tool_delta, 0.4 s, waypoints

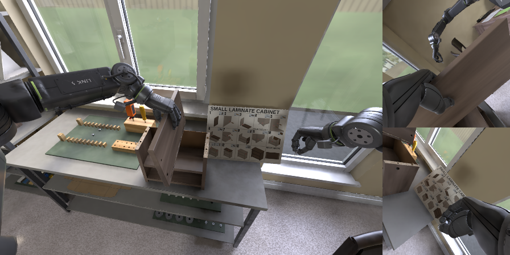R 353 401 359, 0 100 0, -18 0 98, 1, tips 12 33 104, 20 46 104, 5 47 104, -8 34 52, -18 33 47. L -69 344 416, 22 98 -3, -96 22 15, 9, tips 13 -29 104, 18 -50 106, 6 -51 105, -11 -53 103, -25 -52 92. Base. Head 10 40. Camera 1480, 0 64 76, 100 0 0

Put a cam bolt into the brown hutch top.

R499500500500500500499t500500500i500499500m500500501r500500502l500500500 L498505507537495488491t509455464i498530482m499516491r500499500l500501500 B500500500
